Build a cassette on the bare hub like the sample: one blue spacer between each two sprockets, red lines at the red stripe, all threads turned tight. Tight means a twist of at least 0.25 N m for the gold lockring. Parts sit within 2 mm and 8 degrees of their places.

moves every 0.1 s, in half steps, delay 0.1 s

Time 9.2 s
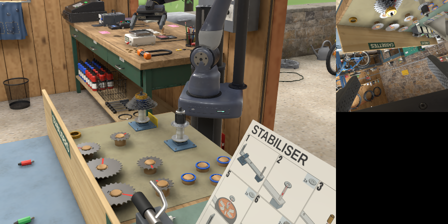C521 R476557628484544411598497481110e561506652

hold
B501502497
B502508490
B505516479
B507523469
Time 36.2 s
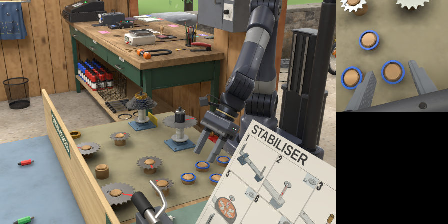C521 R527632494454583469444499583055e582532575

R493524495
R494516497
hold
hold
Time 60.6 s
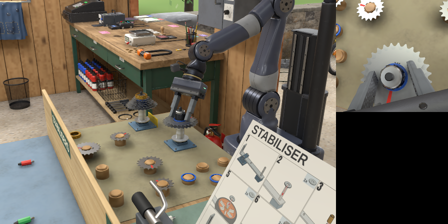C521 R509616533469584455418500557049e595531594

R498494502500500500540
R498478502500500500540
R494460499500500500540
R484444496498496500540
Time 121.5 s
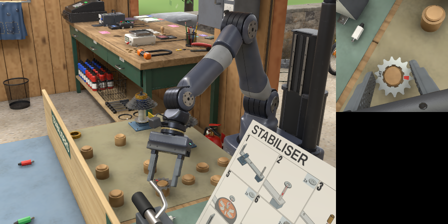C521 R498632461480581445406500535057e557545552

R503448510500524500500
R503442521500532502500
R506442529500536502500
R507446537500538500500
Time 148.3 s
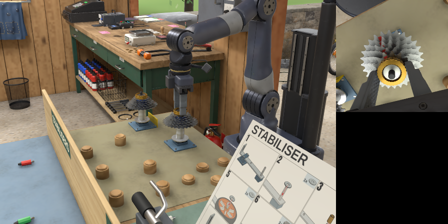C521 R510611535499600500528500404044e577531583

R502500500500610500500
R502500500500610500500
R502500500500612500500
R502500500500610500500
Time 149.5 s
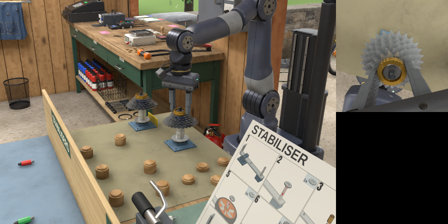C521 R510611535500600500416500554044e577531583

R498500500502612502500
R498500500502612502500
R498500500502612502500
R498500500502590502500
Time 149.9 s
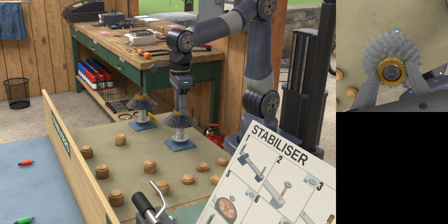C521 R510611535500600499484501599044e577531583

R498500500502560500500
R498500502502544500500
R498500502502538500500
R498500502502538500500
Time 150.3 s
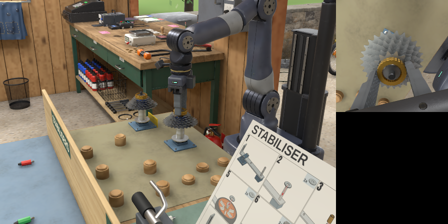C521 R510611535500600499535501594044e577531583

R498500502502536500500
R498500502502554500500
R498500502502586500500
R498500502502606500500
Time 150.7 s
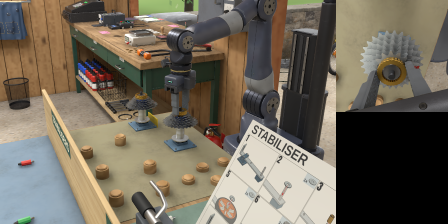C521 R510611535500600499563501578044e577531583

R498500502502608500500
R500500502502610500500
R500500502502612500500
R500500502500612500500
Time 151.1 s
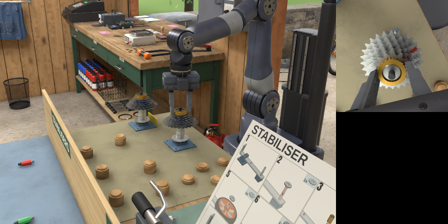C521 R510611535499600500600501508044e577531583

R500500502500610500500
R500500502500582500500
R500500502500536500500
hold
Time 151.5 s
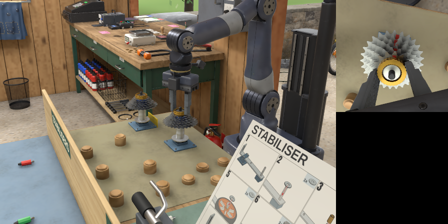C521 R510611535499600500579500439044e577531582

hold
R500500502500500500500
R500500502500500500510
R502500502500500500509
hold
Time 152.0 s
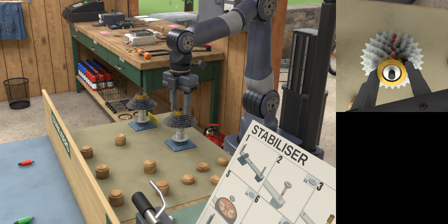C521 R510611535499600500576500435047e577531582

hold
hold
R500498500500472500500
R500498500500426500500
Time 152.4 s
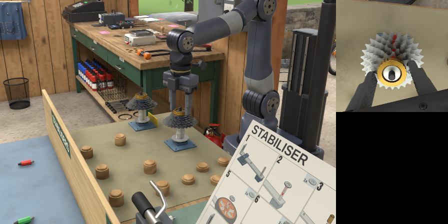C521 R510611535499600500578500437053e577531583

R500500502500398500500
R500500502500392500500
R500500502500392500500
R500498500500392498500
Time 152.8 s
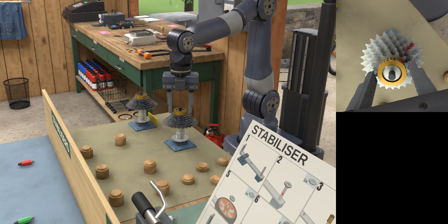C521 R510611535499600500600501507053e577531583

R500498502500390498500
R500500502500390500500
R500500502498392500500
R500500500500390498500
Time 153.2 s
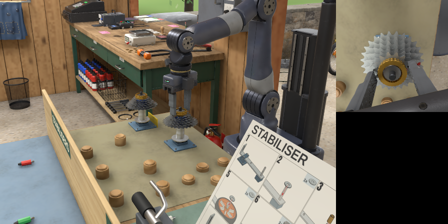C521 R510611535499600500563501577053e577531583

R500500500500390500500
R502500500500388500500
R502498502500390500500
R500498502500390500500
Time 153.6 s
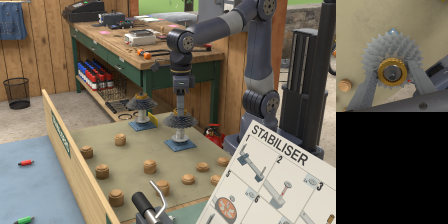C521 R510611535499600500486500599053e577531583

R500500502500390498500
R500500502500390498500
R500500502500390500500
R500498500500390500500
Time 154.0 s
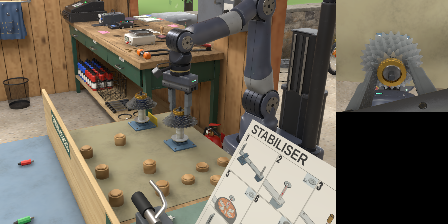C521 R510611535500600500418500557053e577531582

R502498500500388500500
R500500502500388500500
R500500502500392500500
R500500502500390500500
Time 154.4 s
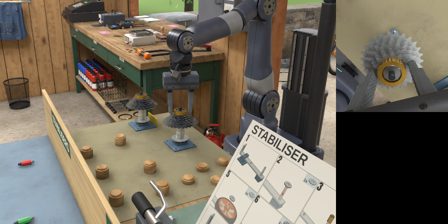C521 R510611535499600500402499478053e577531583

R500498500500388500500
R500498500500388498500
R500500502500392498500
R500500502500392500500
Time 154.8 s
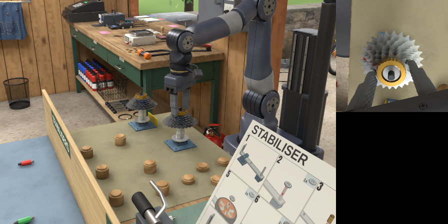C521 R510611535500600500450500413053e577531582

R502500502498390500500
R502498500500390500500
R500498502500420500500
R500500502500462500500
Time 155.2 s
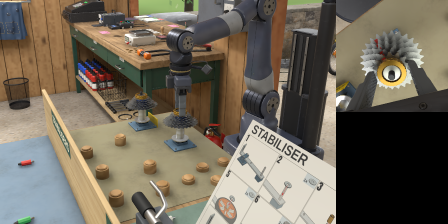C521 R510611535499600500520500402053e577531582

R500500502
R500500500500500500480
hold
hold
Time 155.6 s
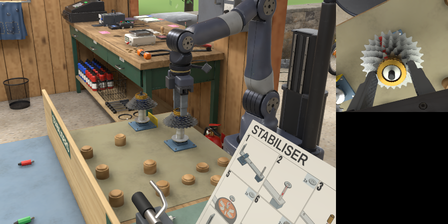C521 R510611535499600500536500407046e577531582

hold
hold
R502498500500528500500
R502498500500574500500
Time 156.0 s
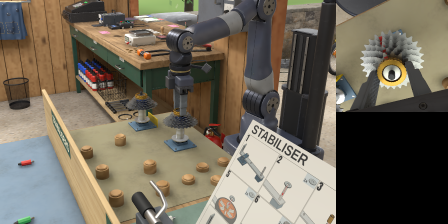C521 R510611535499600500533500406044e577531582

R502498500500602500500
R502498500500610502500
R502498500500612502500
R500498500500610500500
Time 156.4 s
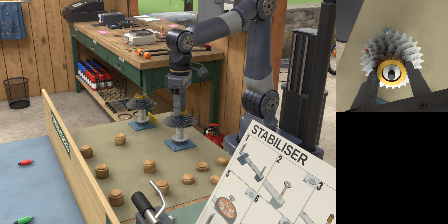C521 R510611535499600500462500408044e577531582

R500498500498612500500
R500498500500612500500
R500498500500612502500
R500498500500610502500
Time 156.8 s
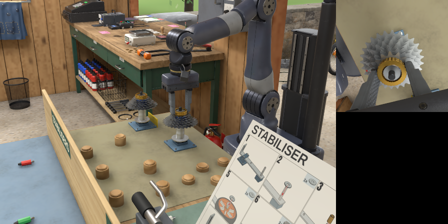C521 R510611535500600500406500466044e577531582

R500498498500610502500
R500498498500610502500
R500498500500612502500
R498498500500610502500
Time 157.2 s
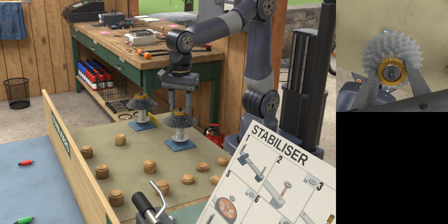C521 R510611535500600500407500537044e577531582

R498498500500610502500
R498498500502610502500
R498498500502592502500
R498498500502564502500
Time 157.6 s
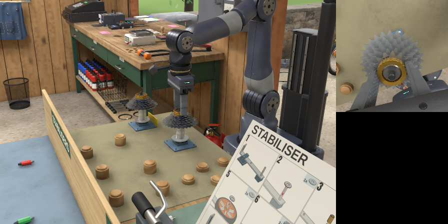C521 R510611535501600499472501596044e577531582

R498498500502544502500
R498498500502536502500
R498498500502536502500
R498498500502536502500
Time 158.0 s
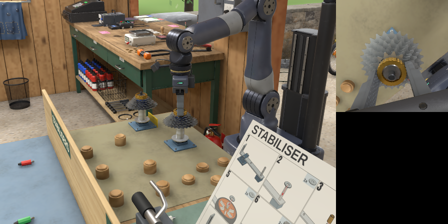C521 R510611535500600499505501600044e577531583

R498498500502554500500
R498498502502584500500
R498498502502604500500
R498498502502610500500
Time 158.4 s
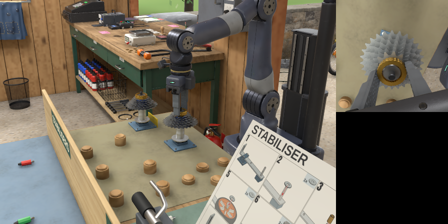C521 R510611535500600499553501585044e577531583

R498498502502612500500
R500498502502610500500
R500498502502610500500
R500498502502610500500
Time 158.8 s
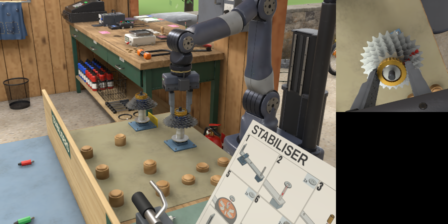C521 R510611535499600499598501518044e577531583

R500498502500610500500
R500498502500612500500
R500498502500582500500
R500498502500538500500
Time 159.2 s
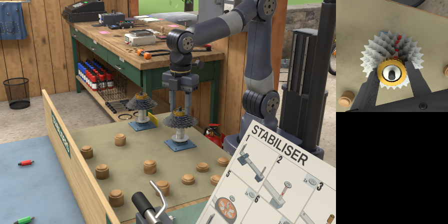C521 R510611535499600500582500442044e577531582

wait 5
R501496504
hold
hold
R501496504500500500510
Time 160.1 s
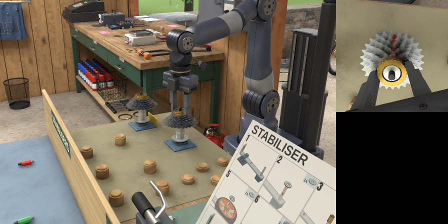C521 R510611535499600500576500435044e577531583

R501496504500500500509
hold
hold
R500500500500488500500
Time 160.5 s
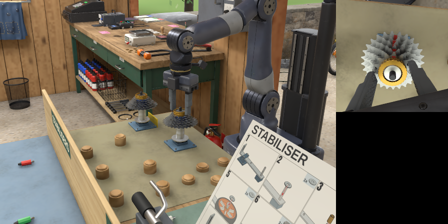C521 R510611535499600500576500435053e577531583

R500500500500448500500
R500500500500410500500
R500500502500394500500
R500500502500390500500
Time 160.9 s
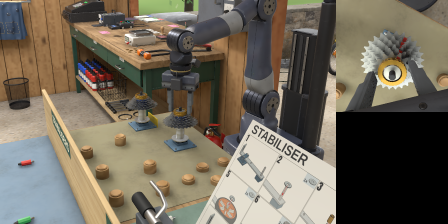C521 R510611535499600500597501476053e577531583

R500500502500390498500
R502500500500390498500
R500498500500390500500
R500498502500388500500
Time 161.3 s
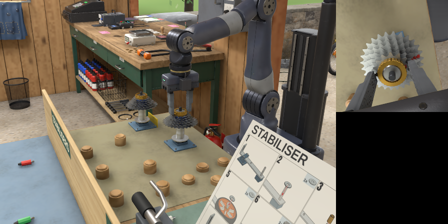C521 R510611535500600500584500554053e577531582

R500500502500388500500
R500500502500390498500
R502498502500390498500
R500498500498392500500
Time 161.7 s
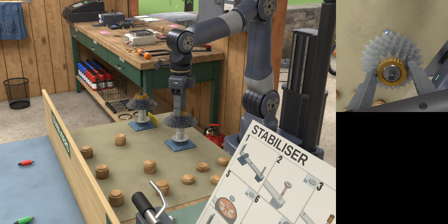C521 R510611535500600500517500599053e577531582

R500500500498388500500
R500500502500390500500
R502500502500390500500
R502498502500390500500
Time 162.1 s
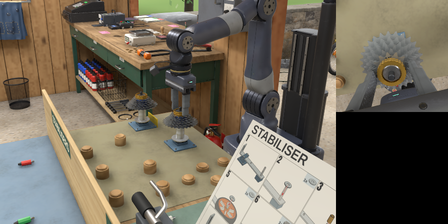C521 R510611535499600500439500579053e577531583

R500498500500390500500
R500500500500390500500
R500500502500390500500
R500500502500390500500
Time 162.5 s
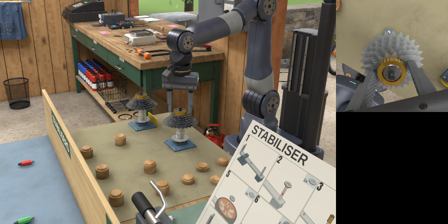C521 R510611535499600500400499508053e577531583

R500498502500390500500
R500500500500390500500
R500500500500390500500
R502500502500390500500
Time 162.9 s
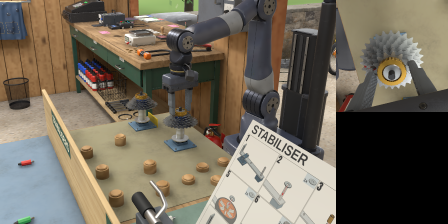C521 R510611535499600500427499432053e577531583

R502498502500392500500
R500498502500390500500
R500500500500390500500
R500500502500400500500
